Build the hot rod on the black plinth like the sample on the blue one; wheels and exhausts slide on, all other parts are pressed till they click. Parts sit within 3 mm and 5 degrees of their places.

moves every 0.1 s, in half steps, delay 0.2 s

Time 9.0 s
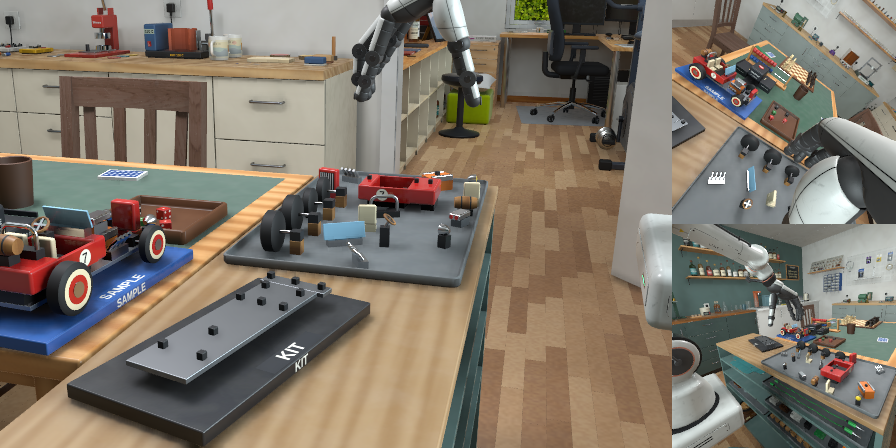C518 R526535521500600500405500532136t521485675i530648677m506649678r482650673l460647646e660452496

hold
R502500501i499500500m500498500
Ri497500500m500473498r500485502l500497502
Ri494500500m501437479r501441491l502469509
Ri493500499m502423446r502416458l509424494
Rm503445439r503430425l510414454
Rm502478457r502469435l506446436
Rr501494470l501486452
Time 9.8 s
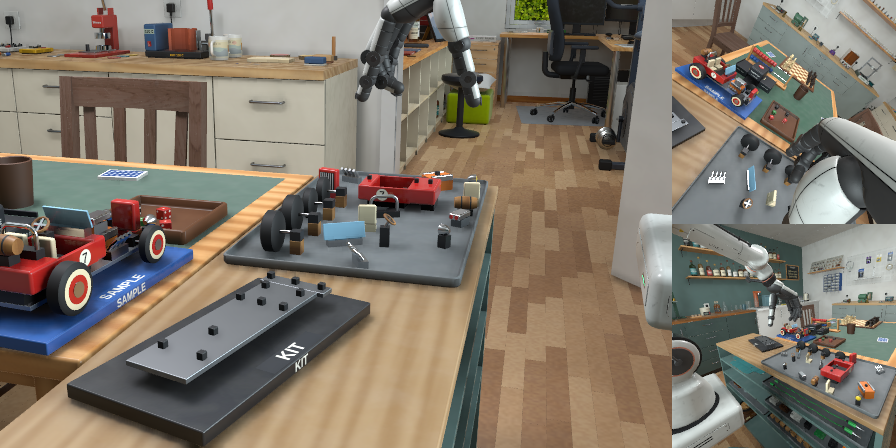C518 R527535521500600500405500532110t521484675i524647677m507584654r483588661l464608655e660452496

Rm500499491r501500496l500501478
Rm500500494r501500497l501500494
R500498500r500500497l501500497
R500496500r500500497l501501498e503512499
Rr500500498e504524500
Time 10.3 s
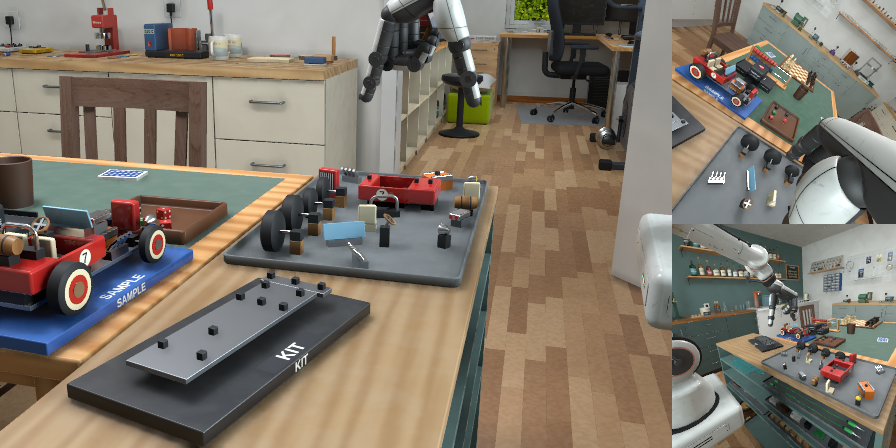C518 R527535521500600500405500532097t521484675i522643678m509562607r486557599l469554587e660452496

Rl500501498e504532500
Re504532500
R501500503e503528499
Re503522499
R500500500
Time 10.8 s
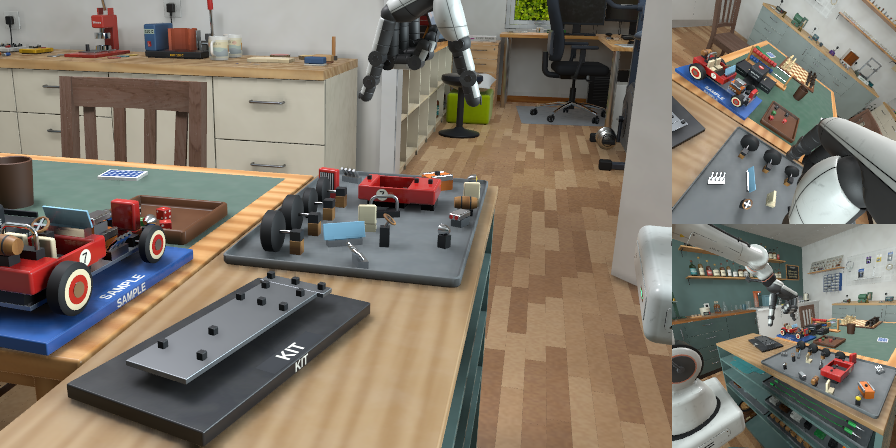C518 R527535521500600500405500532097t521484675i522643678m509562606r486557595l470556585e661460496

hold
hold
hold
R504512512500498500500t500502501i499499500
R508522529500494500500t500508501i500493500
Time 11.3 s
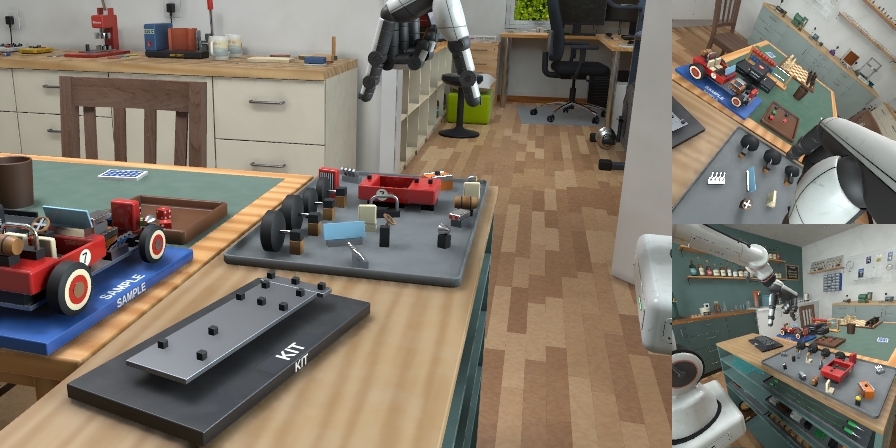C518 R526535521500600500405500532097t521484675i522643678m509562606r486557595l470556585e661461496

R513528555500488500500t500511501i500491500
R517526576500482500500t500514501i500492499
R521524588499480502500i500491499
R524524596499478502500t500504499i500489500
R524526600500478500500t500503498i500488500
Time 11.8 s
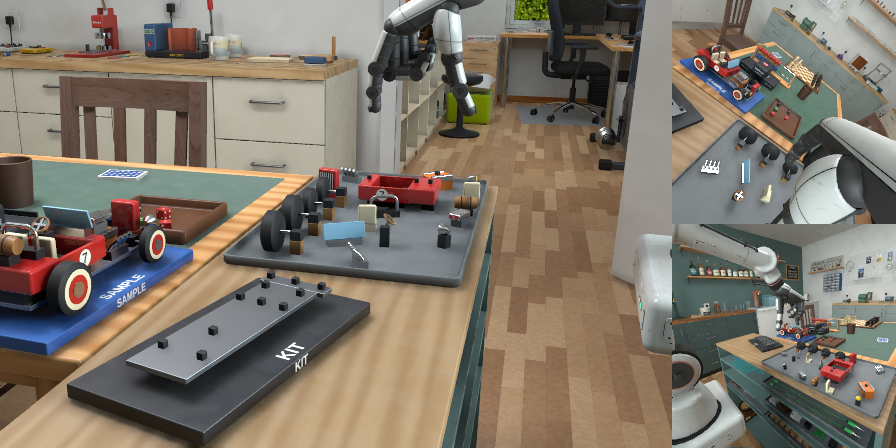C518 R529541534500600500402500521077t522499679i522632678m509562606r486557595l470556584e656460493

R522528606502476501500t500508499i500495500
R524532607503474499500t500510500i500495500
R526534612503474499500t500512500i500496500
R524536611500476500500t500506500i500492500m500500499r500501499
R525538614500474500500t501523498i502475497m500500496r500500496l501500497
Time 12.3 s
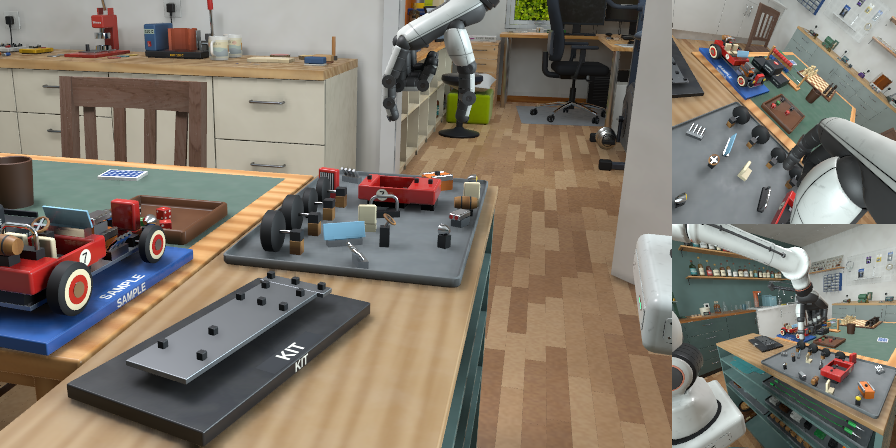C518 R536549563500600499400500499060t522509677i522619678m509562606r486557595l470556584e639459501

R526546612503474499500t500502500i500501500m500499500r500500499l501500500
R526558612503474499500t499499500r500500501
R526564607503476499500m500500502
R526566607503476499500l500500501
R522556595502478501500t500499500
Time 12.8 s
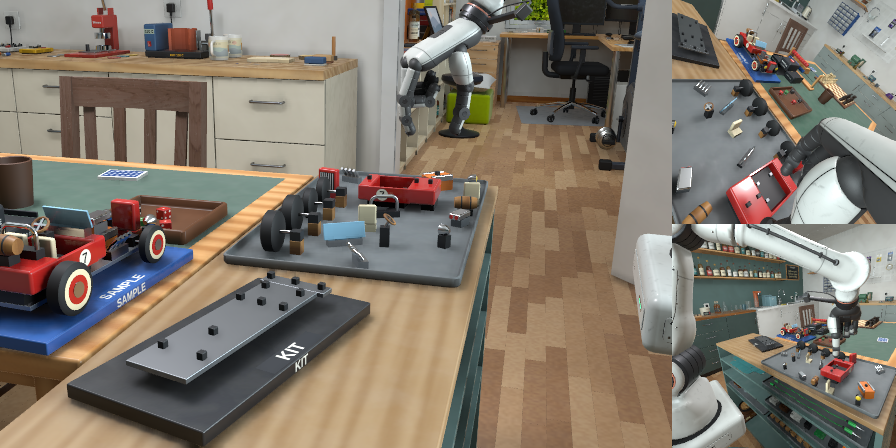C518 R542561591500600499403499476046t522520677i522612678m509561605r486557593l470556584e626463522

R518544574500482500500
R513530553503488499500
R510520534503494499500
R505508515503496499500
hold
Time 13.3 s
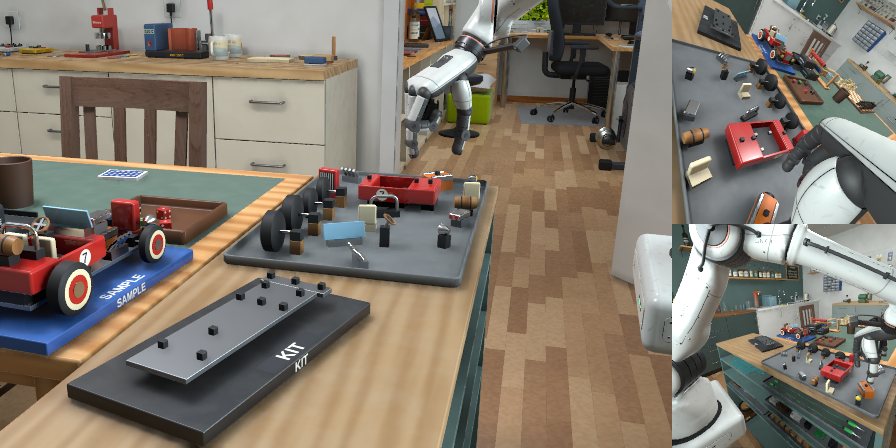C518 R548575615500600499409499458051t521517677i522616678m509562605r486557594l470556585e618476547

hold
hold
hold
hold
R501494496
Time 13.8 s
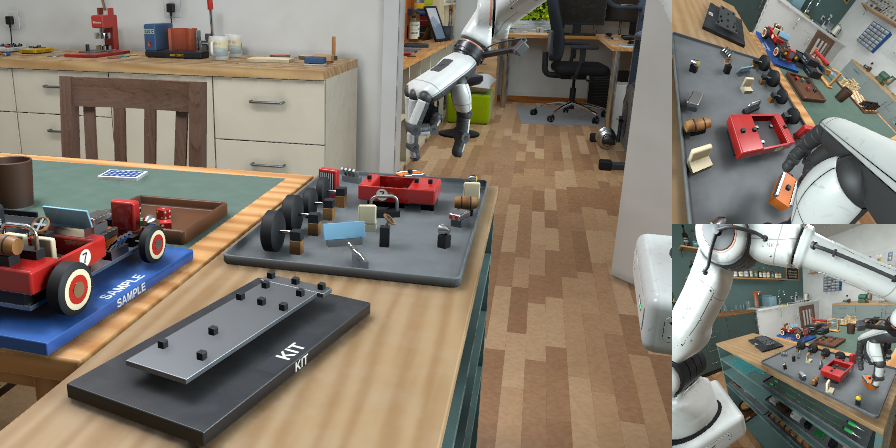C518 R548576617500600500410500457051t521517677i522616678m509562605r486557594l470556585e618477548

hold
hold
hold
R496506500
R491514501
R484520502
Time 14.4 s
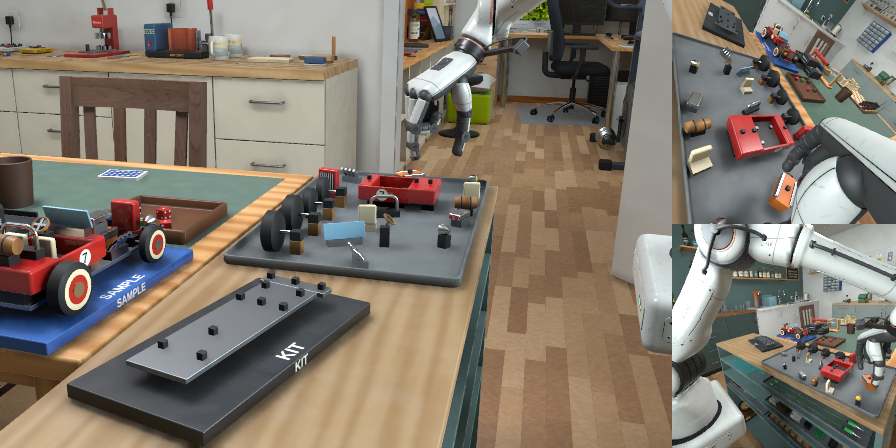C518 R548576616500600500410500457051t521517677i522616678m509562605r486557594l470556585e618477548

R477518504501502503500
R472518506
R469516507
R470518505502502501500
R474516505
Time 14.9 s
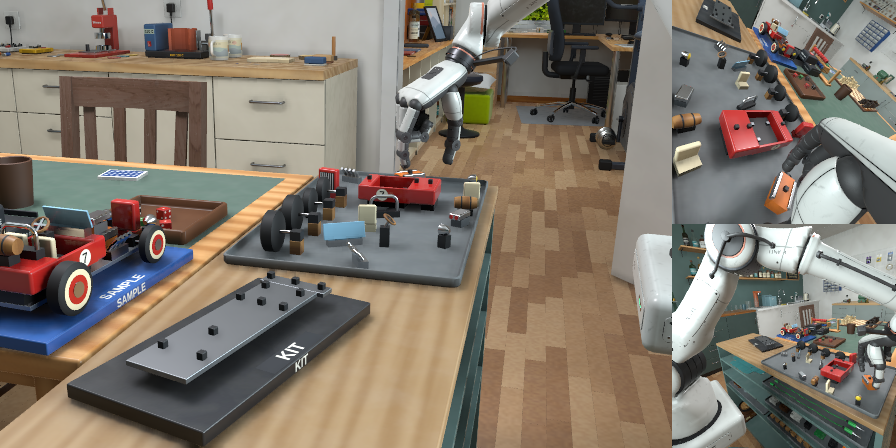C518 R542581618500600500409500458051t521517677i522616678m509562605r486557594l470556585e614481551

R483516504
R488516502
R496518500
R501516498
R503512499
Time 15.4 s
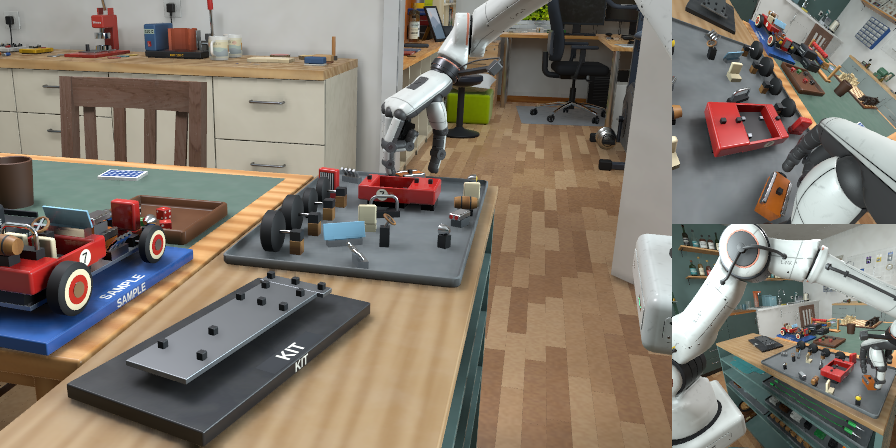C518 R536587619500600500409500459051t521517677i522616678m509562605r486557594l470556585e611484554

R501506498
R501502498
hold
hold
Rt500503500i500497500
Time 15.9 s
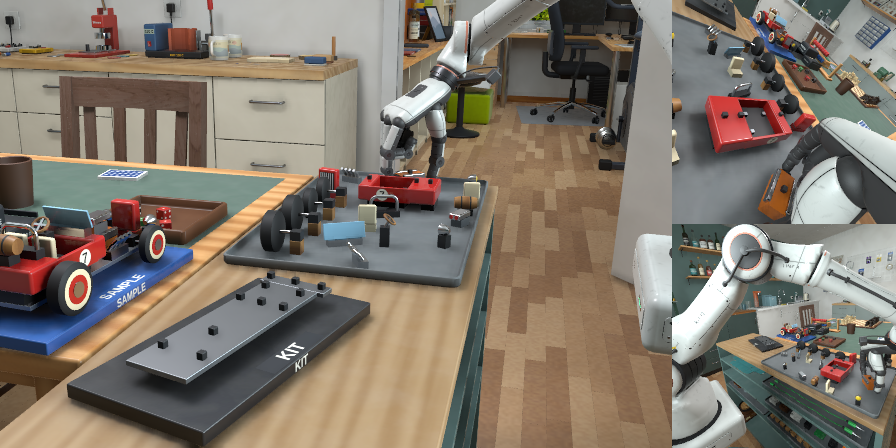C518 R536590619500600500409500459051t521517677i522616678m509562605r486557594l470556585e611484554

Rt500506500i500495500
hold
Rt500504500i500495500
Rt500504500i500495500
Ri500495500
Rt500504500i500495500
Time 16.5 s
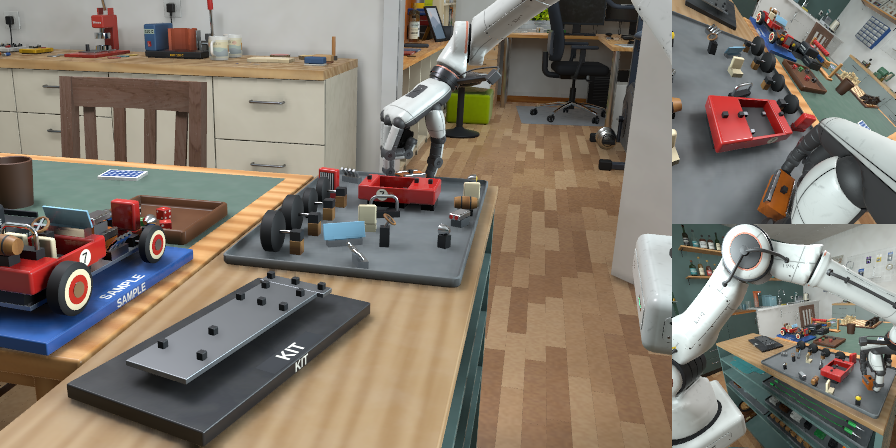C518 R536590619499600501409500459041t521523677i522610678m509562605r486557594l470556585e611484554

Rt500504500i500495500
Rt500505500i500499500
Rt500505499i500494499m500500499r500500499l500500499
Rt501516497i501483497m500500496r500500496l500500497
Rt502526495i503472494m500499495l501500496
Rt502528494i503471493m500500495r500500496l501501496
R503492499t502530494i503470493m500500495r500500496l501501496
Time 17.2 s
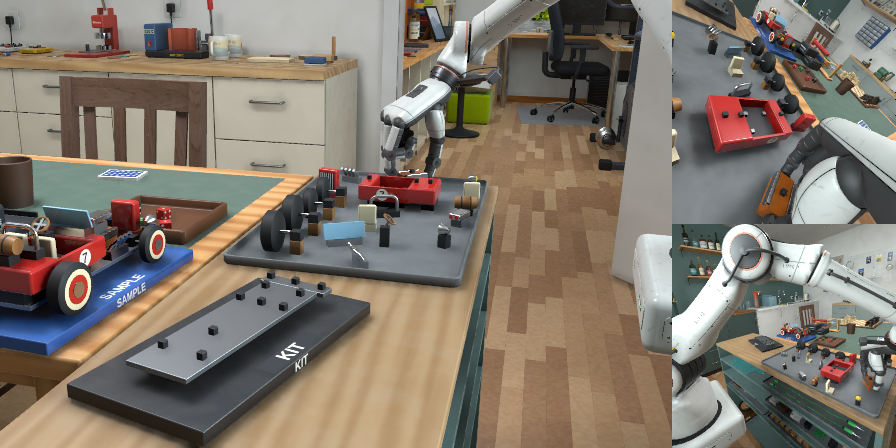C518 R536590619499600501409500459034t521528676i521605678m509562602r486557591l470556582e611484554

R503486499m500500496r500500496
R501478498m500500496r500501496l501501497
R501474498m500500496r500501496l500501497
R501468498m500500496r499501496l500501497
R501468498t502530493m500500496r499501496l500501497
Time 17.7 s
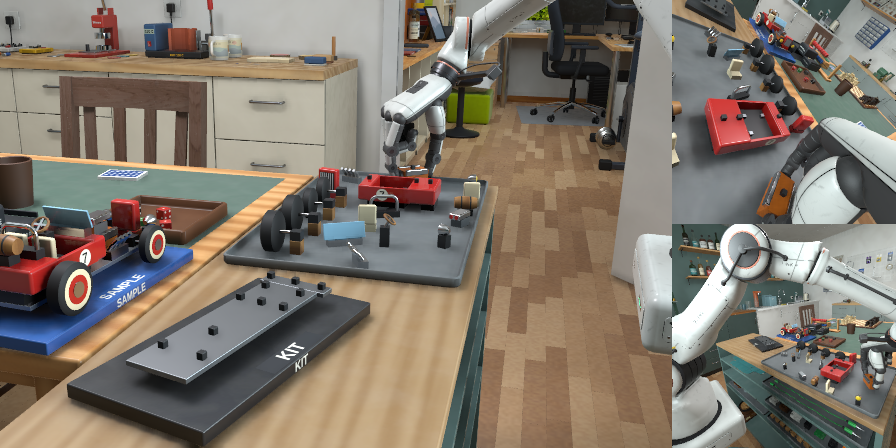C518 R536587620499600501409500459034t521528677i520604678m509562596r486557586l470557577e611484554

R501480498m500501496l500501497
Rr500502497
Rm500502498
hold
R501494496r499502499
R501484496
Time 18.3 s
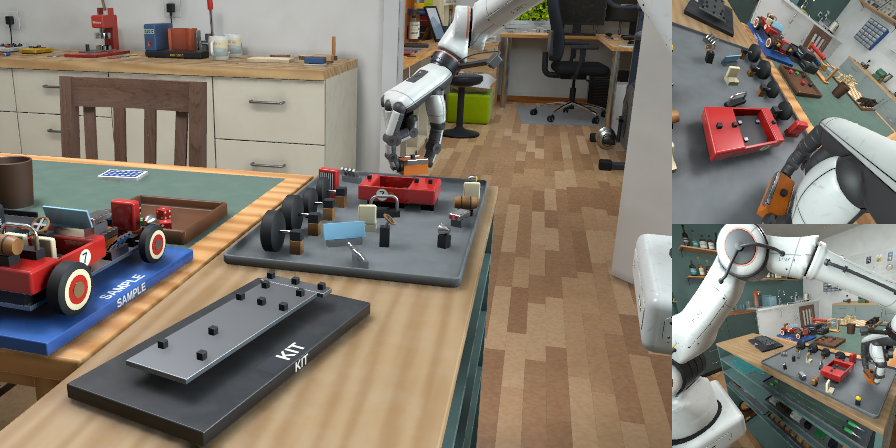C518 R536582620499600501409500459035t521528677i520604678m509564589r486560580l469559573e612482552

R501472496
R498464488
R492464471500498500500
R482466443500494500500
R474468420500490500500
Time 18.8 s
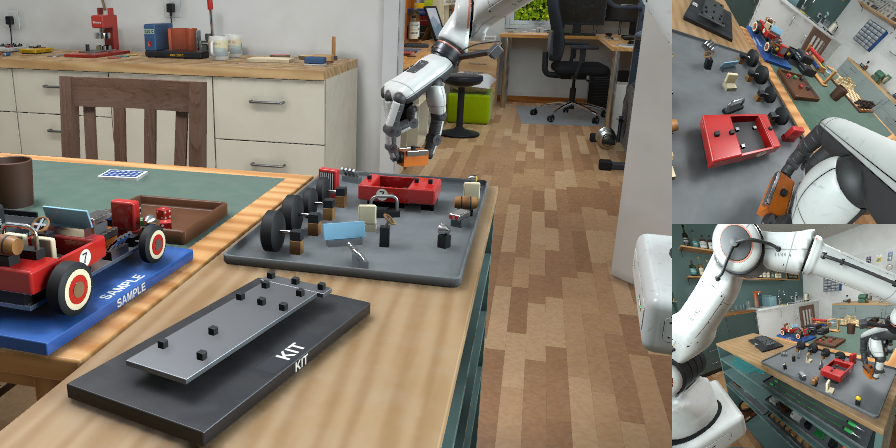C518 R536576618499600501409500459035t521528677i520604678m509564589r485561580l469559572e612481551

R469468401500490500500
R463472388500488500500
R462480386501488498500
R463490384499488497500
R464494386498488499500
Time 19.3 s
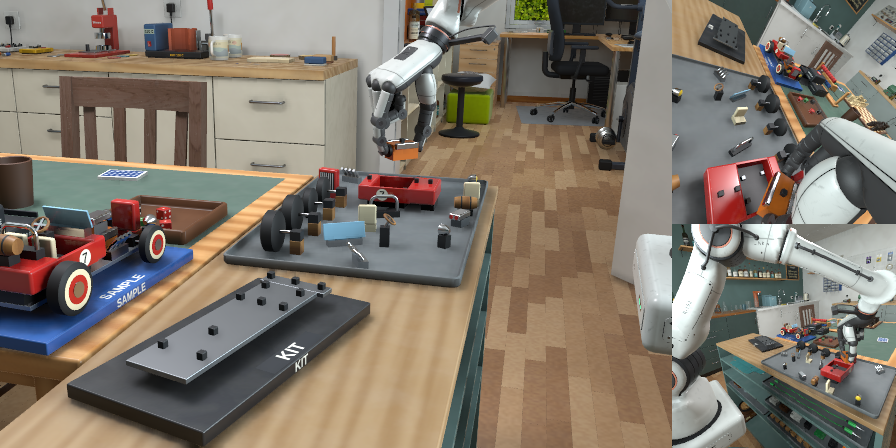C518 R527569593499600502413500450035t521528677i520604678m509564589r485561580l469559572e613472537

R462496386497486501500
R462494386499488502500
R463496384500488500500
R463498384500488500500
R464498386497488501500
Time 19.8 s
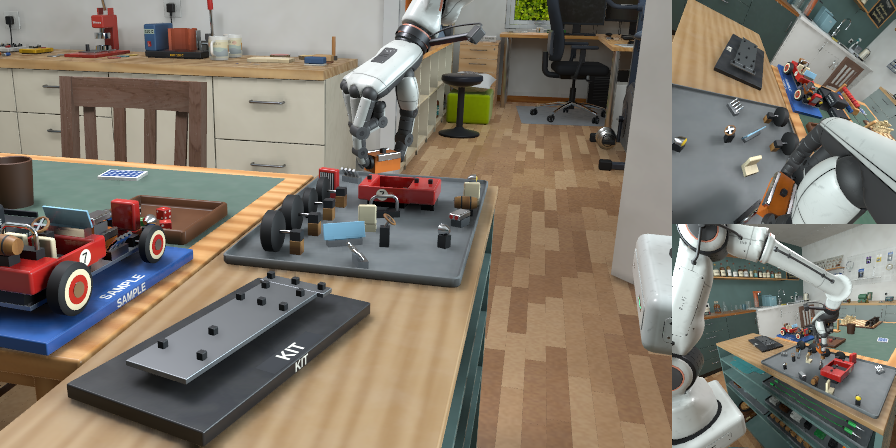C518 R515568559501600503420502439035t521528677i520604678m509564589r485561580l469559572e614466521

R463496388497488501500
R462500386500486500500
R461500387499488502500
R464500386497488501500
R464500386499488502500t501530493i505470493
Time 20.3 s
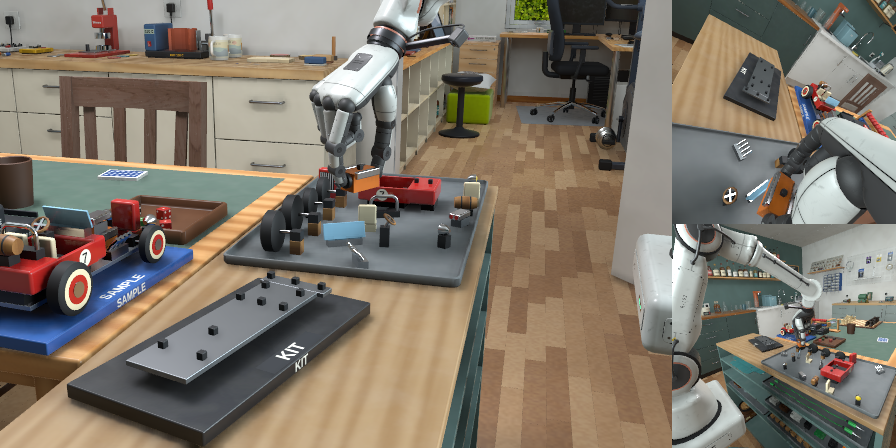C518 R504568527501600503428503431035t521528677i520604678m509564589r485561580l469559572e612465513

R461502387499488502500
R461502387497488501500
R461504387499488502500
R462504390499488502500
R461504387499488502500
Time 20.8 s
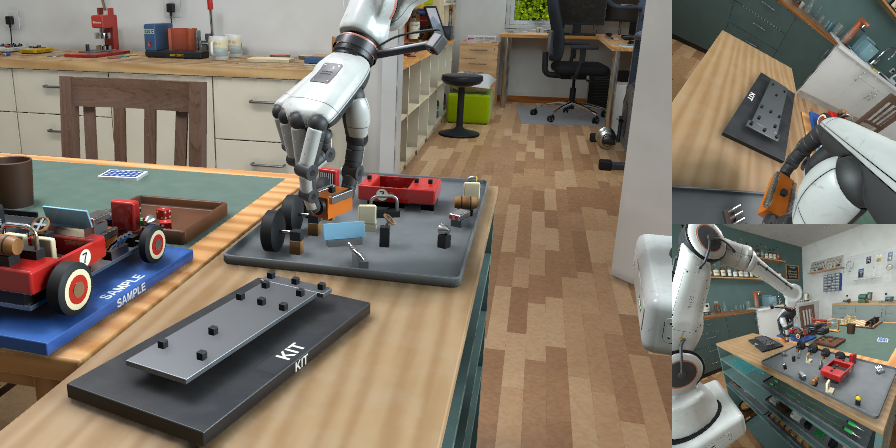C518 R494569496502600504437504423035t519528676i522604678m509564589r485561580l469559572e605467506

R461504387499488502500
R463504388497488503500
R462504390497488503500
R465506395499488502500
R470506408499490502500t504530493
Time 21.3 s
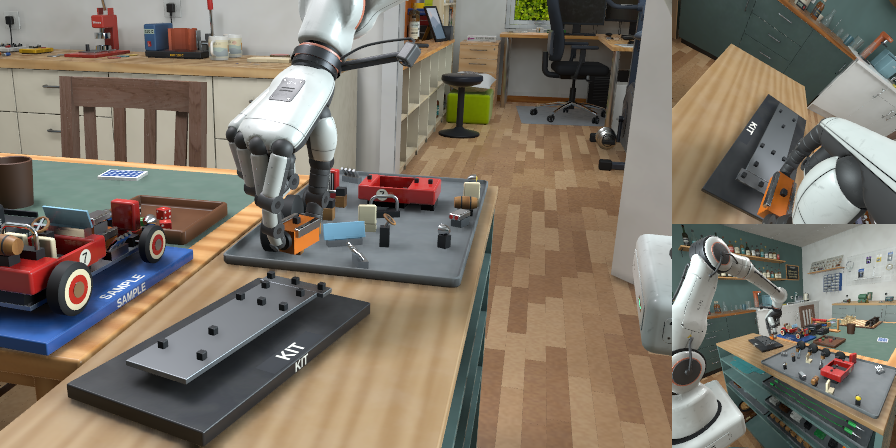C518 R484571468502600505445505416035t519528676i522604678m509564589r485561580l469559572e596471499

R476506430497492503500
R483504457497496503500
R490506477
R495504491499500502500
hold
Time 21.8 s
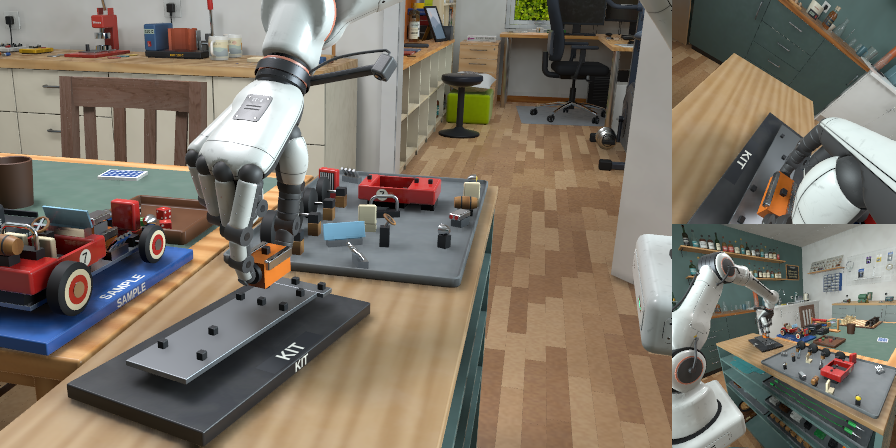C518 R477573447501600505452505413035t520528676i522604678m509564589r485561580l469559572e586478491

R501496503
hold
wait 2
R503498503
hold
R503496503t505530493
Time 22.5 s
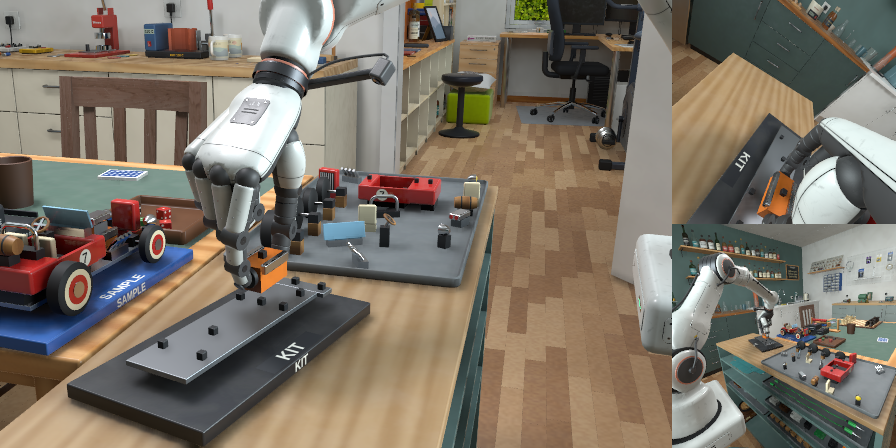C518 R476574447501600505452504412035t520528676i522604678m509564589r485561580l469559572e586478491

hold
hold
hold
R500510500499502504500
R500520500498504506500
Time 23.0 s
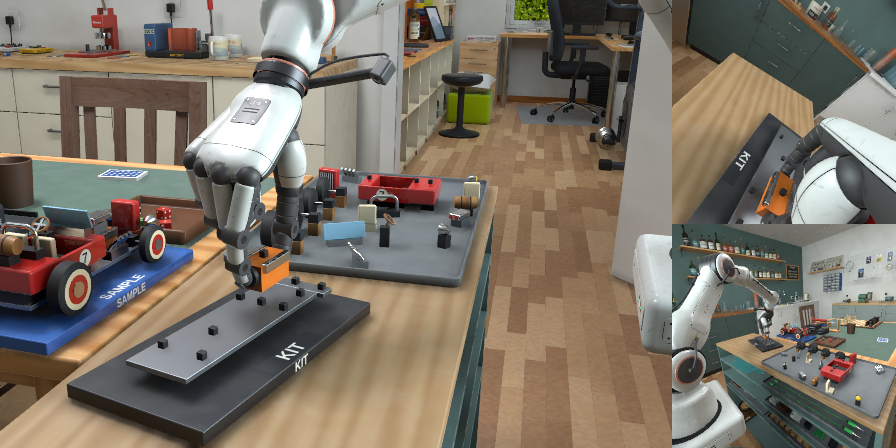C518 R476574448501600505452504413035t522528677i522604678m509564589r485561580l469559572e586478491

R502518501499504504500
R502506501
R502504501
R502506501
R502508501
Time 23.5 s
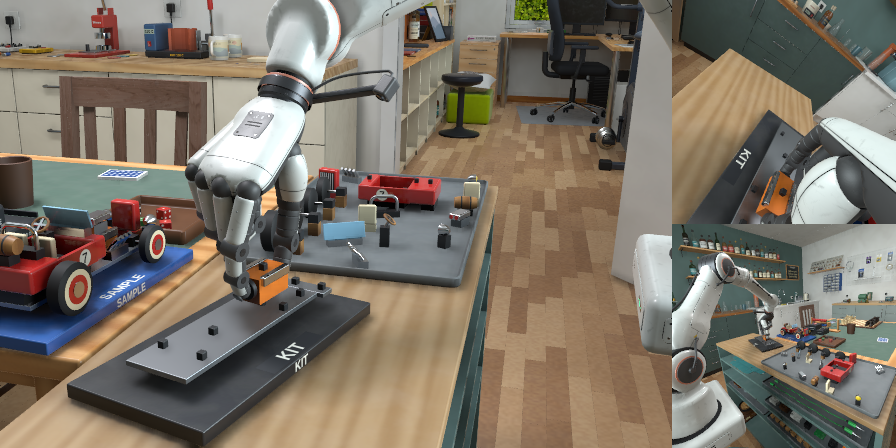C518 R476577447498600504450502414035t522528677i522604678m509564589r485561580l469559572e586478491

R502506501
hold
R504506501
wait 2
R504500501
R504494501
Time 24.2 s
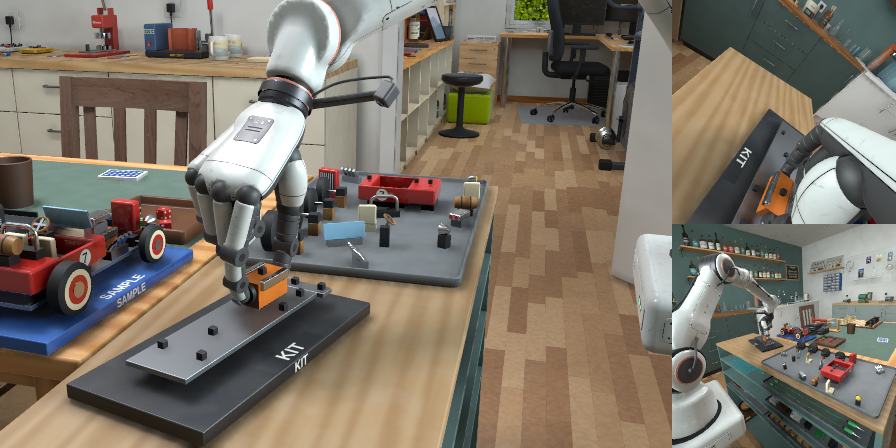C518 R476579447498600504450502414035t522528677i522604678m509564589r485561580l469559572e586478491

R502490501
R502486501
hold
hold
hold
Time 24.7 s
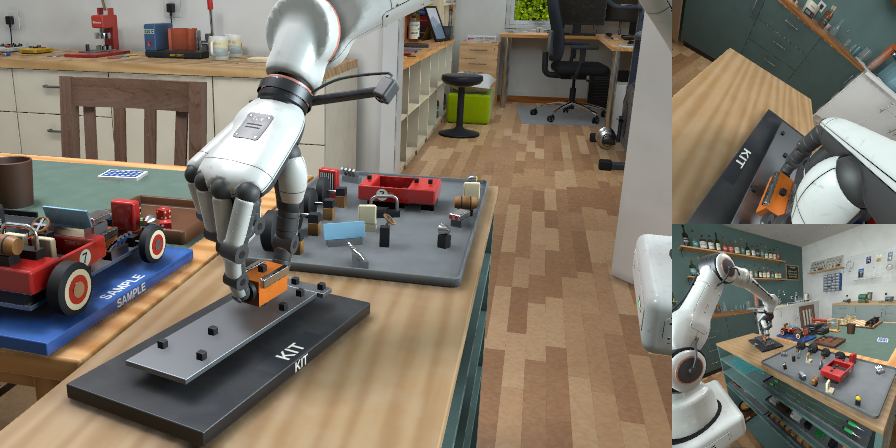C518 R476577447498600504450502414035t522528677i522604678m509564589r485561580l469559572e586478491

R499500502497498501500
R497502501495496502500
R499504502497496503500
R502506501
R504508501
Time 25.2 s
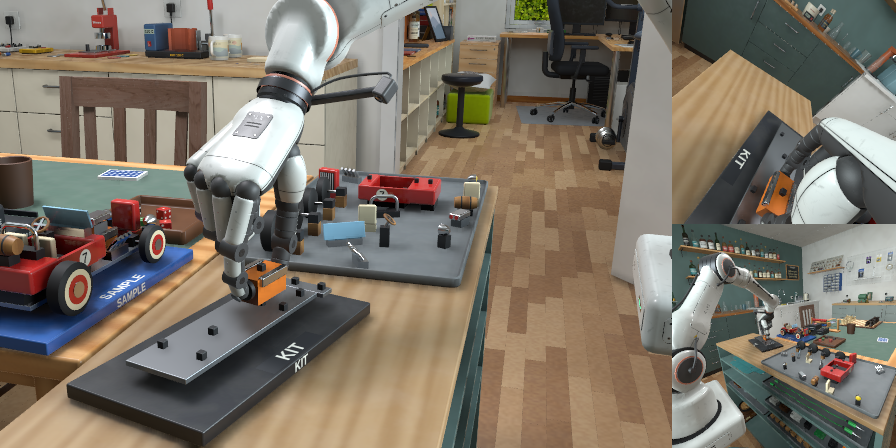C518 R475578447497600502451500413035t522528677i522604678m509564589r485561580l469559572e586479492

R504508501t502530493
hold
R502500501
hold
hold
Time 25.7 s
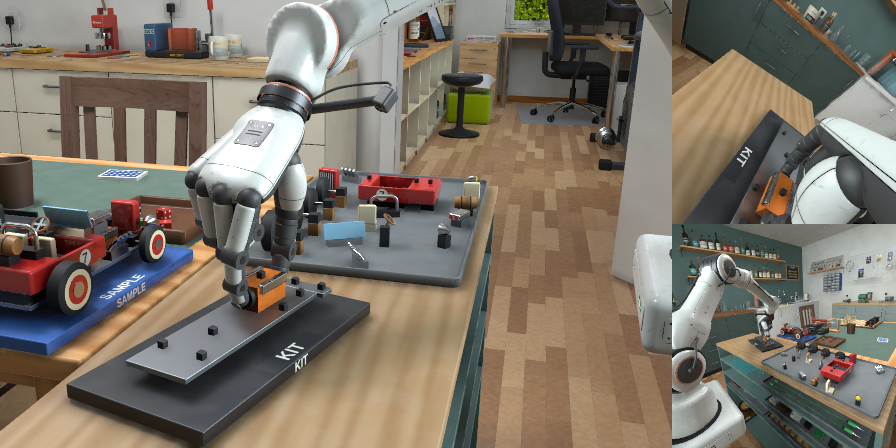C518 R476580447497600502452500412035t522528677i522604678m509564589r485561580l469559572e585479492

R502500501t502536490i504465490
R502504501t502538490i504463489
R502510501
R502516501
R502524501
R501532503
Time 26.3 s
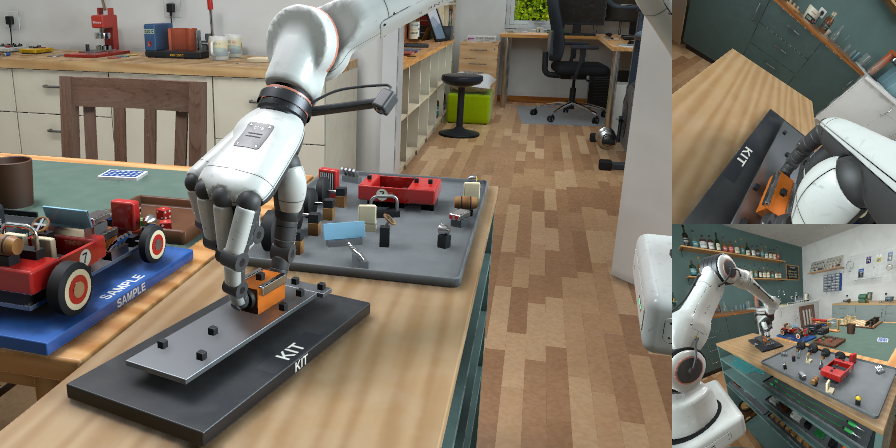C518 R475580447496600502452500412035t522528677i522604678m509564589r485561580l469559572e585479491

R501536503
R501540503
hold
hold
R503526503
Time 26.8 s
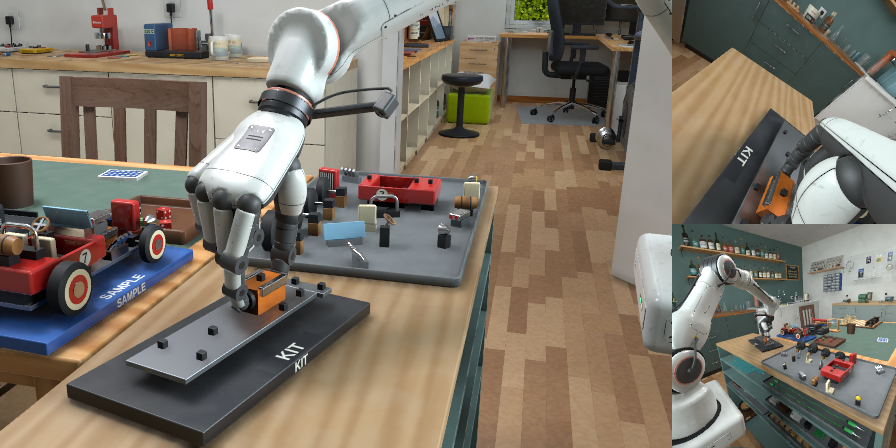C518 R475581447496600502452499413035t522527676i522603677m509564589r485561580l469559572e584479491

R503514503
R503504503
R503496503
R503492503
R503490503
hold
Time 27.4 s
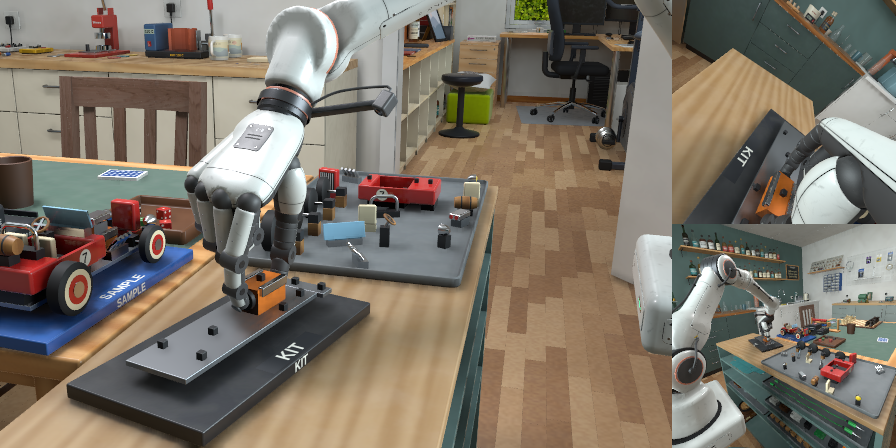C518 R476581447497600502452500412035t522527677i522603678m509564589r485561580l469559572e585479491

R501490503
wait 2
Rt501520496i502481496
Rt500499500i500499500
Ri500501500
Rt500498500i500501500
Rt500498500i500501500
Rt500498500i500501500
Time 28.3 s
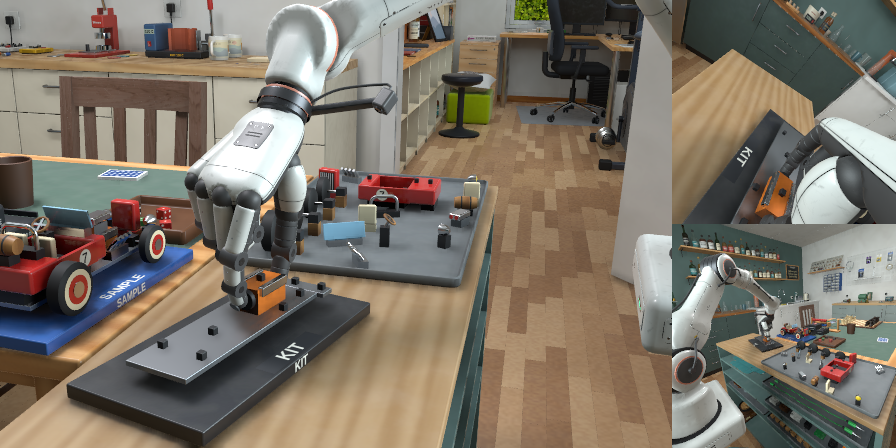C518 R475580447496600502452500412039t522525677i522607678m509564589r485561580l469559572e585479492

Rt500492500i500508500m500498506r500497504l500500503
Rt500494500i500510500m500499508r501495505l500499505
Ri500506500m500499508r500498508l501496506
Ri499500500m500500509r500499505l501498507
Rm500499508r500500504l500500504
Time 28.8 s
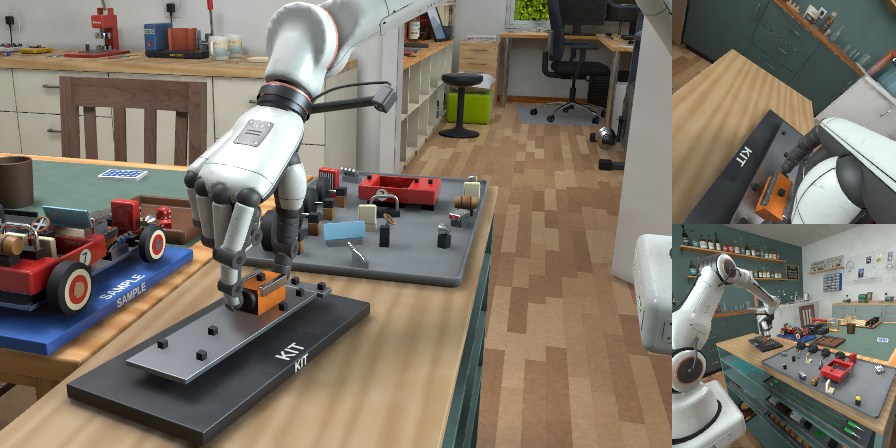C518 R475580447497600502452500412049t522518677i522616678m509563597r486557585l469557577e585479492

Rr500500503l500501504
Rt499501500m500500503r500500503
Rr500500503l501499503
R502490501r500500503l501499501
R502478501l501499501
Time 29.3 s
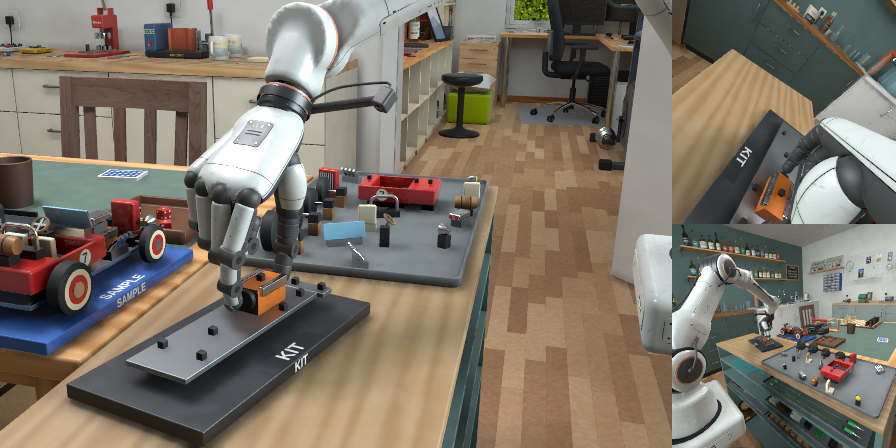C518 R475580447497600502452500412048t521519677i521614678m509562605r486557591l469556584e585479492

R504460501t500506500i500494500
R502444501t500511500i500489500r500500501
R501442507500502500500t500512500i500488500
R503458519500508500500t500511500i500488500
R503474540498516499500t500503500i500495500
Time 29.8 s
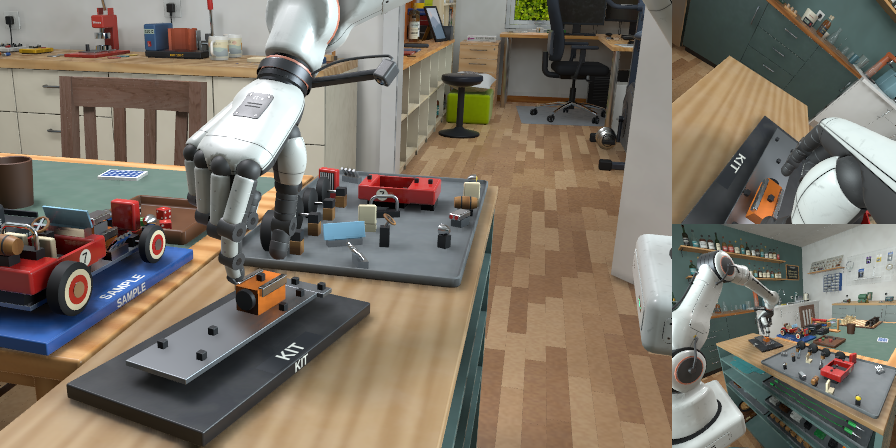C518 R475569448496600502451500413033t521528677i521604678m509562605r486557594l470555585e588476492

R504482566499524497500t500503500i500495500
R505488588501534498500t500502499i500496499
R506490604500540500500t501514497i502485497m500500497r500501497l500500498
R507494611500544500500t500502500i500497500m500500501r500501500l501500500
R506496614501544498500t501512497i501488497m500500498r500501498l500500498
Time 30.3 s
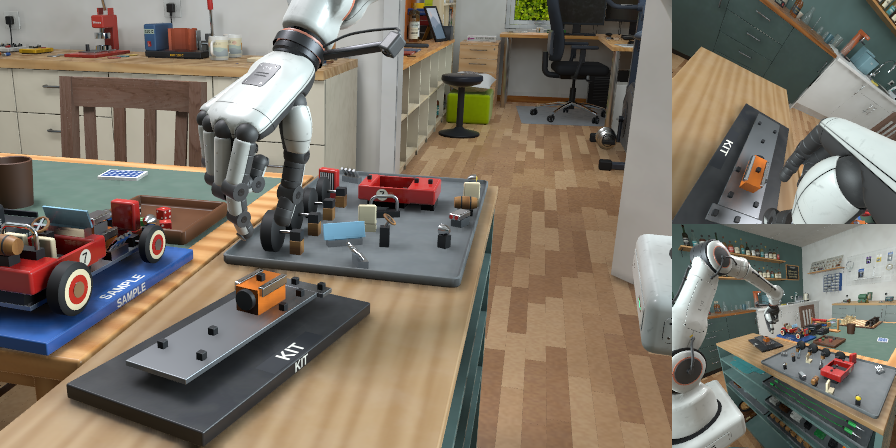C518 R476565467498600501430499428019t521537676i522594677m509562604r486557593l470556584e596471498

R506498614501544498500t500495501i499507501m500500502r500500502l500500501
R505498612502544501500t500496501l500500501
R506500613502544501500i499509502
R506500613503544499500
R506502613503544499500
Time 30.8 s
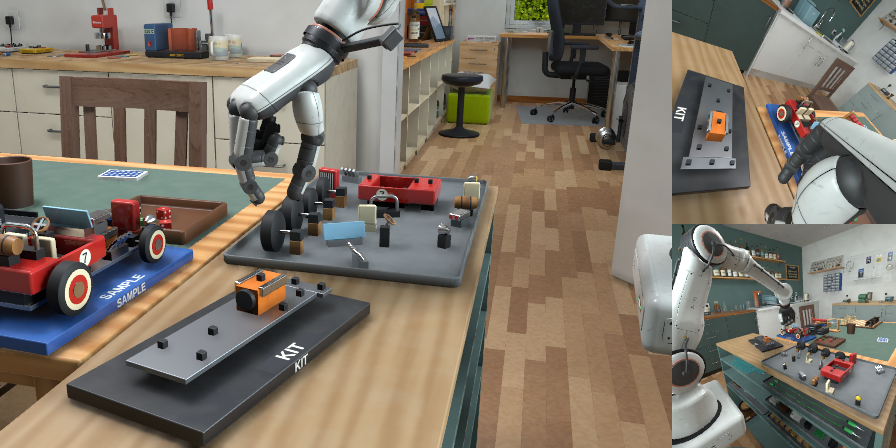C518 R477565498499600500407499464020t521537676i522595678m509562605r486557594l470555585e604467504

R505502612503544499500
R506504614503544499500
R506506613502544501500
R505506601502540501500
R504506581503532499500
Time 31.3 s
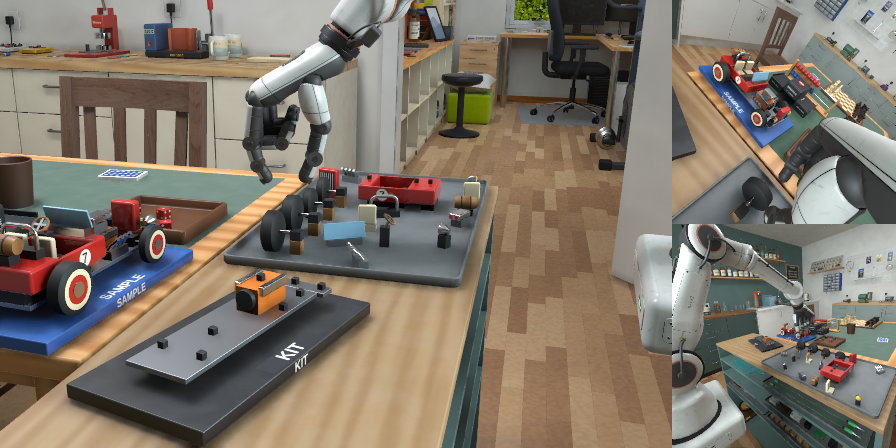C518 R479566529500600499400500505021t521537676i522596678m509562606r486557594l470555585e607466508

R502506559504522500500
R502506538504514500500
R503506520503508499500
hold
hold
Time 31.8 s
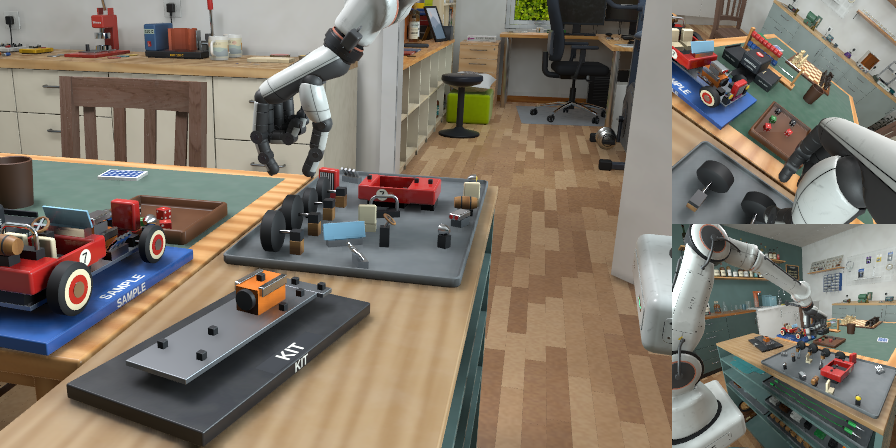C518 R479568543500600500403501525021t521537676i522596678m509562606r486557594l470555585e605467511

R503498499502500501500
hold
hold
hold
hold
R501500498
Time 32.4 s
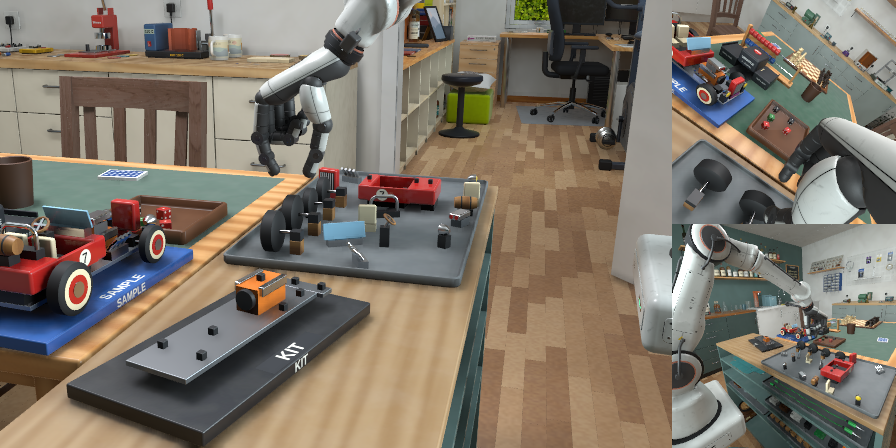C518 R479568543500600500403500525021t521537676i522596678m509562606r486557594l470555585e605467511

hold
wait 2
R502508501
R500520500
R500530500
R503532499499502502500
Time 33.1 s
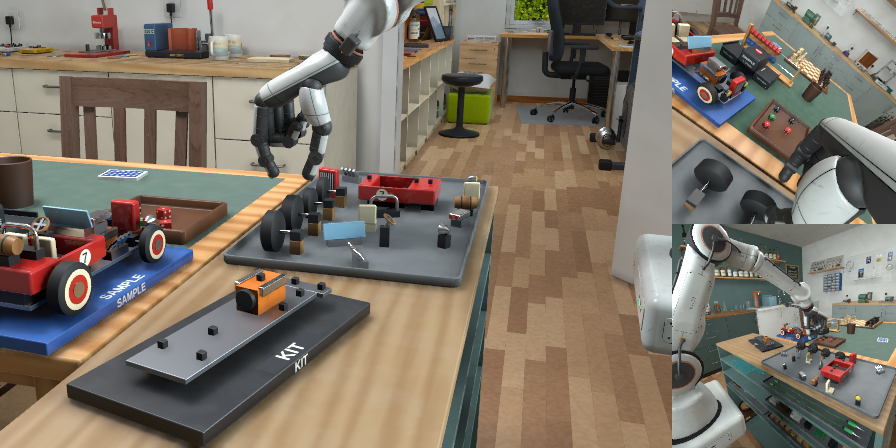C518 R479570543500600500403500525021t521537676i522596678m509562606r486557594l470555585e605467511

R503530499
R502528501
R502526501
R502520501
R503512499500500500500
